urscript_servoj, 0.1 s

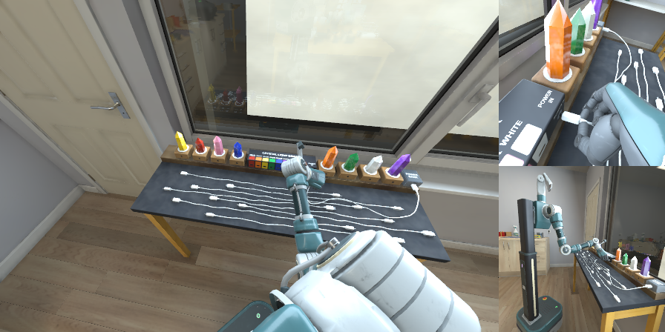R joints 4 13 32 95 -33 -90 106, 366 -561 45, 31 -30 -90, -70 -71 0, 0, tips 16 39 104, 19 56 108, 7 45 63, -10 43 56, -22 42 51. Torso joints 774. Base. Head -35 48. Camera 114 -48 694, 55 -38 -74, -57 -82 0
servoj([0.0769, 0.2293, 0.5591, 1.6582, -0.5724, -1.5769, 1.8556])
rq_move(255)
set_thumb([0.016, 0.039, 0.104])
set_index([0.019, 0.056, 0.108])
set_middle([0.007, 0.045, 0.063])
set_ring([-0.010, 0.043, 0.056])
set_little([-0.022, 0.042, 0.051])
set_torso([0.774])
set_base([0.000, 0.000, 0.0000])
set_head([-0.6085, 0.8385])

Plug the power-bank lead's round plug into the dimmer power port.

servoj([0.0957, 0.2423, 0.5577, 1.6316, -0.5698, -1.5653, 1.8545])
set_thumb([0.018, 0.042, 0.103])
set_index([0.020, 0.047, 0.104])
set_middle([0.007, 0.044, 0.064])
set_little([-0.021, 0.041, 0.052])
